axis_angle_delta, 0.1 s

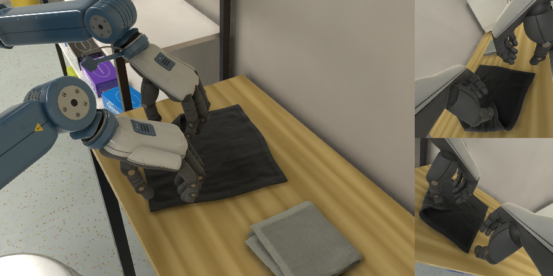R 385 -413 75, 5 -3 -100, 90 -43 6, 43, tips 21 35 177, 30 99 178, 6 99 178, -18 100 173, -39 103 155. L 513 -292 71, 0 0 -100, -47 88 0, 43, tips 21 -34 177, 30 -99 178, 6 -99 178, -18 -99 173, -39 -103 155. Camera 74 -869 657, 52 56 -65, 72 -70 -2

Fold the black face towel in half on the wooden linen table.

right position: 0.2 1.2 -1.4; rotation: 0.17 0.12 -0.98 0.5; gripper: 4.3; thumb: 0.0 0.0 0.0; index: 0.0 0.0 0.0; middle: 0.0 0.0 0.1; ring: 0.0 0.0 0.0; little: 0.0 0.0 0.0
left position: 0.0 -0.1 0.1; gripper: 4.4; thumb: 0.0 0.0 0.0; index: 0.0 0.0 0.0; middle: 0.0 0.0 0.0; ring: 0.0 0.0 0.0; little: 0.0 0.0 0.0
